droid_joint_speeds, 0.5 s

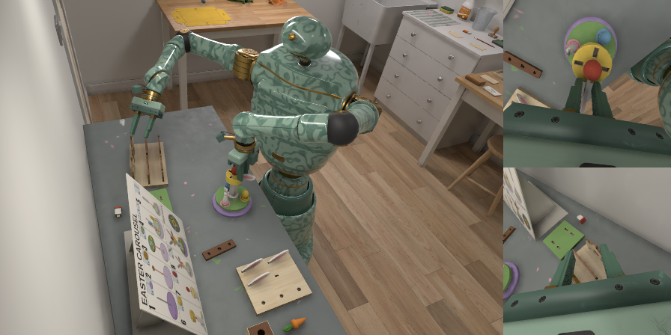R joints 112 94 -109 122 -116 42 5, 506 -390 188, 72 26 -65, 33 -94 -1, 43. L joints 124 10 -113 106 -94 82 -25, 412 6 164, 1 3 -100, -100 -1 -1, 17. Torso joints 281. Base. Camera 1162 489 1023, -63 -38 -68, -59 80 10

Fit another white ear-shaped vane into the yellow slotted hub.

[0.00, 0.00, 0.00, 0.00, 0.00, 0.00, 0.00, 0.61, 0.09, 0.04, 0.05, -0.03, 0.07, 0.09, -0.09, 0.85, 0.000, 0.000, 0.000, 0.000]
